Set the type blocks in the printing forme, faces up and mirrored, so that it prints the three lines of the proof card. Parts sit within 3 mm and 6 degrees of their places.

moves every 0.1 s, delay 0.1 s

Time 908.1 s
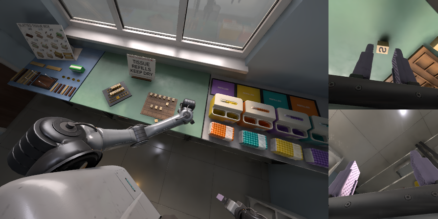C566 R584694189500600500430500571094e582598121 L534702321500600500401500483036e463644275 E545566

L500524500500496500500
L500521500
L500512500
hold
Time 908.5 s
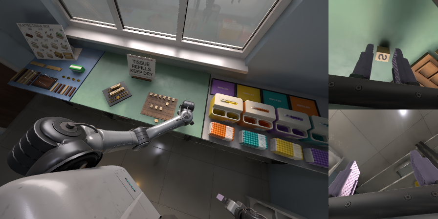C566 R584694189500600500430500571094e582598121 L534709321500600500402500480036e467644271 E545566

hold
L500500500500500500464
hold
hold
hold
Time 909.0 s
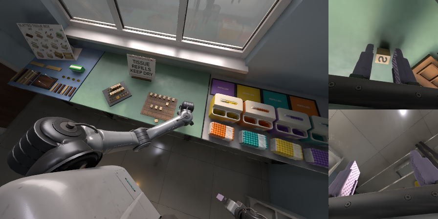C566 R584694189500600500430500571094e582598121 L534710321500600500402500480036e467644271 E545566

hold
hold
hold
hold
L499489501
